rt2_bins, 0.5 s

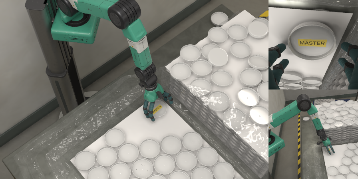R 505 -318 40, 29 -21 -93, 58 81 0, 110, tips 19 -62 147, 18 63 146, -18 63 147, -18 -63 147. Camera 585 -1235 1730, -11 51 -85, 99 16 -3

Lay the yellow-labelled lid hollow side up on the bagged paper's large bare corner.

0 117 136 177 128 128 128 32 128 128 128 128 127 129 128 128 128 128 128 128
